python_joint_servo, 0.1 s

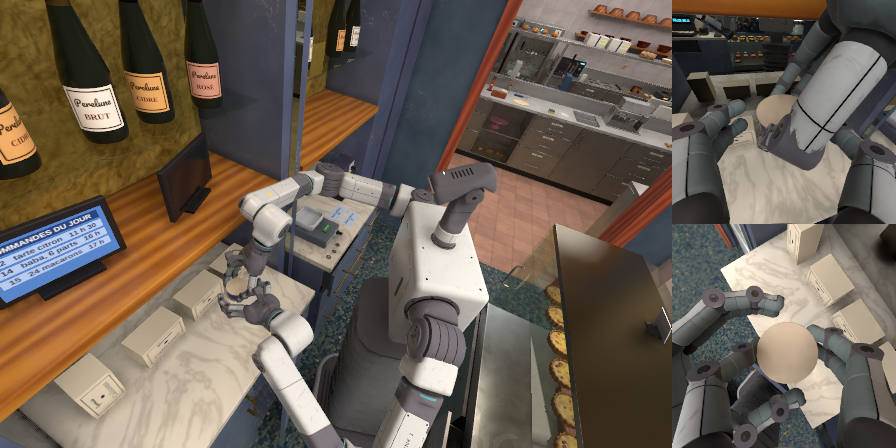R joints 93 9 -77 79 -103 78 -63, 531 153 1278, 35 33 -87, 68 -73 0, 48, tips 0 -31 145, 12 32 146, -12 37 147. L joints 13 47 -6 128 -122 47 -89, 523 153 1276, 78 -56 -28, -58 -81 0, 83, tips 0 50 145, 12 -49 146, -12 -49 146. Torso joints 416. Camera 292 635 2013, 0 -75 -66, -98 -13 15
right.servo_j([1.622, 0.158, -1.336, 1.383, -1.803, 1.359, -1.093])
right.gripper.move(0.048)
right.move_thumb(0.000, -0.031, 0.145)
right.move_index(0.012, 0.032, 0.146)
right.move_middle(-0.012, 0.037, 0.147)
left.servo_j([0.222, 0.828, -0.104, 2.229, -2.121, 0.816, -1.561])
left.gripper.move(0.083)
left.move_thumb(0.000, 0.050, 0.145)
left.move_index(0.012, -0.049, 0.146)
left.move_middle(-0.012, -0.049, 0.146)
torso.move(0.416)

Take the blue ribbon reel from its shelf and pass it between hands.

right.gripper.move(0.033)
right.move_thumb(0.000, -0.021, 0.143)
right.move_index(0.012, 0.026, 0.145)
right.move_middle(-0.012, 0.025, 0.145)
left.servo_j([0.245, 0.815, -0.123, 2.217, -2.132, 0.824, -1.559])
left.gripper.move(0.078)
left.move_thumb(0.000, 0.049, 0.145)
left.move_index(0.012, -0.047, 0.146)
left.move_middle(-0.012, -0.047, 0.146)
